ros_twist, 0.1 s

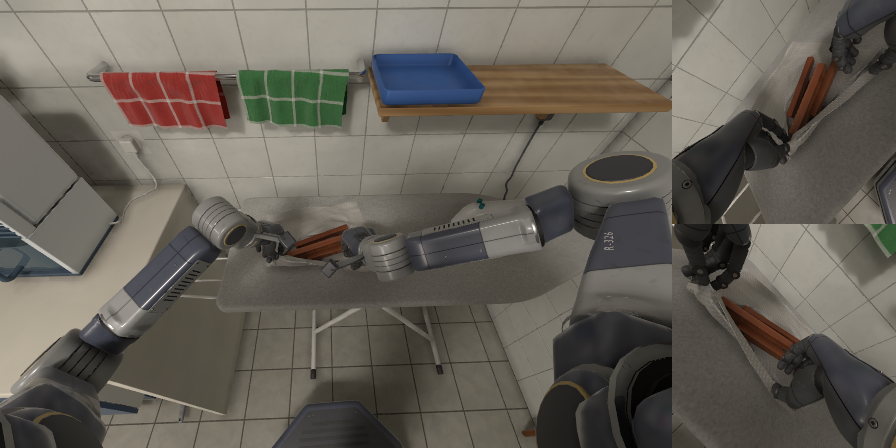R 475 -68 913, 8 2 -100, 97 24 9, 22, tips 15 28 124, 21 65 125, 4 66 125, -12 67 122, -28 68 109. L 475 123 935, -15 5 -99, -93 32 16, 0, tips 17 -55 121, 21 -68 125, 5 -40 122, -13 -53 122, -28 -55 109. Base. Camera 111 -5 1493, 64 -4 -77, -7 -100 0

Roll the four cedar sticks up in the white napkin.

right_twist: {linear: {x: -0.008, y: 0.063, z: 0.028}, angular: {x: 0.00, y: 0.01, z: -0.05}}
right_gripper: {position: 0.023}
right_thumb: {thumb_x: 0.000, thumb_y: 0.000, thumb_z: 0.000}
right_index: {index_x: 0.000, index_y: 0.000, index_z: 0.000}
right_middle: {middle_x: 0.000, middle_y: 0.000, middle_z: 0.000}
right_ring: {ring_x: 0.000, ring_y: 0.000, ring_z: 0.000}
right_little: {little_x: 0.000, little_y: 0.000, little_z: 0.000}
left_twist: {linear: {x: 0.004, y: -0.004, z: 0.003}, angular: {x: 0.09, y: 0.27, z: 0.00}}
left_gripper: {position: 0.000}
left_thumb: {thumb_x: 0.000, thumb_y: 0.000, thumb_z: 0.000}
left_index: {index_x: 0.000, index_y: 0.000, index_z: 0.000}
left_middle: {middle_x: 0.000, middle_y: 0.000, middle_z: 0.000}
left_ring: {ring_x: 0.000, ring_y: 0.000, ring_z: 0.000}
left_little: {little_x: 0.000, little_y: 0.000, little_z: 0.000}
cmd_vel: {linear: {x: 0.000, y: 0.000}, angular: {z: 0.00}}
